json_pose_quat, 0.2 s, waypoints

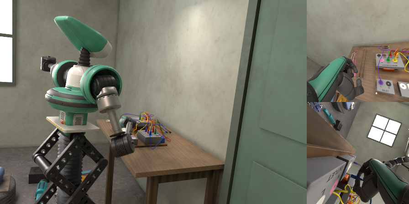R 401 68 99, 86 39 -34, -41 91 1, 0, tips 18 36 106, 19 56 108, 7 45 63, -10 43 56, -22 42 51. L 429 355 273, 7 -29 -95, -97 -25 0, 10, tips 17 -29 106, 18 -65 108, 7 -43 74, -10 -40 66, -21 -39 60. Base. Camera -547 -1259 545, 64 75 -16, 76 -64 9
{"right": {"position": [0.401, 0.068, 0.099], "rotation": [0.561, -0.166, 0.801, 0.125], "gripper": 0.000, "thumb": [0.018, 0.036, 0.106], "index": [0.019, 0.056, 0.108], "middle": [0.007, 0.045, 0.063], "ring": [-0.010, 0.043, 0.056], "little": [-0.022, 0.042, 0.051]}, "left": {"position": [0.429, 0.355, 0.273], "rotation": [0.095, 0.782, -0.604, 0.121], "gripper": 0.010, "thumb": [0.017, -0.029, 0.106], "index": [0.018, -0.065, 0.108], "middle": [0.007, -0.043, 0.074], "ring": [-0.010, -0.040, 0.066], "little": [-0.021, -0.039, 0.060]}, "base": [0.000, 0.000, 0.000]}

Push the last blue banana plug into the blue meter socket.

{"right": {"position": [0.403, 0.070, 0.097], "thumb": [0.021, 0.058, 0.090], "index": [0.024, 0.034, 0.091], "middle": [0.007, 0.046, 0.062]}, "left": {"rotation": [0.095, 0.782, -0.604, 0.120], "thumb": [0.017, -0.029, 0.107], "index": [0.017, -0.065, 0.108], "middle": [0.006, -0.043, 0.074], "little": [-0.021, -0.039, 0.059]}}
